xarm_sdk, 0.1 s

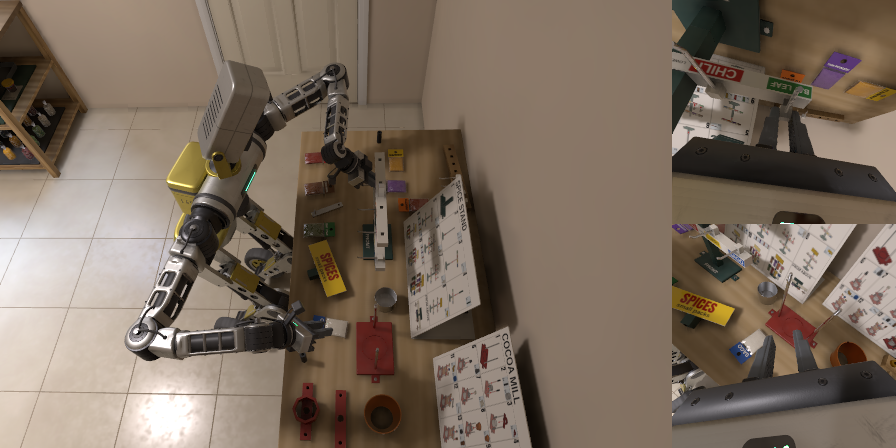R 445 -353 217, 55 52 -66, 83 -44 34, 26. L 461 194 155, 64 18 -74, -27 96 0, 15. Base. Camera 641 -757 1402, -18 51 -84, 96 28 -4
right.set_servo_cartesian([445.1, -353.0, 216.9, 152.4, -42.1, 81.1])
right.set_gripper_position(202)
left.set_servo_cartesian([461.1, 194.3, 155.4, -179.8, 41.9, -164.5])
left.set_gripper_position(114)
base.move(0.0, 0.0, 0.0)

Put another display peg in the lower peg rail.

left.set_servo_cartesian([460.5, 193.4, 147.5, -179.9, 41.9, -164.5])
left.set_gripper_position(0)
